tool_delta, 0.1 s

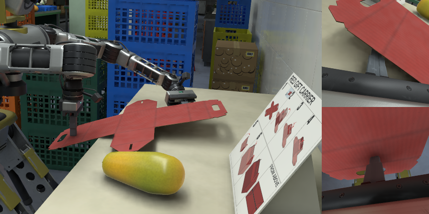R -274 486 1307, 0 100 0, -1 0 -100, 0. L 130 438 1435, 34 35 -87, -93 0 -37, 0. Base. Camera 1266, 1 28 96, 100 -5 0

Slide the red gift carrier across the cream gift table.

R497500477500500500501 L503500507 B500500500
